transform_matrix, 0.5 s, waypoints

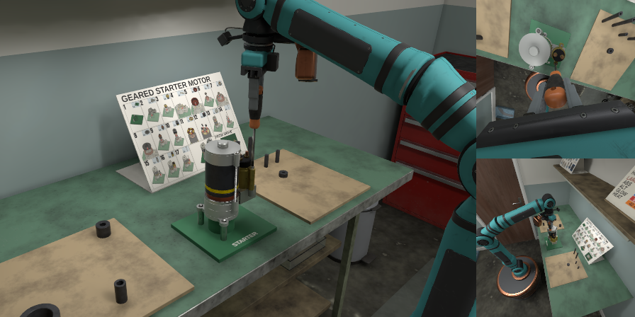R 529 -51 343, -1 0 -100, 36 -93 0, 31. Base. Camera 8 739 654, 52 -73 -44, -80 -59 4
matrix: 0.935 0.356 -0.006 0.529 0.356 -0.935 -0.002 -0.051 -0.006 0.000 -1.000 0.343; gripper: 0.031
base: 0.000 0.000 0.000

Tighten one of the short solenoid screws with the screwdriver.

matrix: 0.206 0.979 -0.007 0.528 0.979 -0.206 -0.003 -0.049 -0.004 -0.006 -1.000 0.346; gripper: 0.022
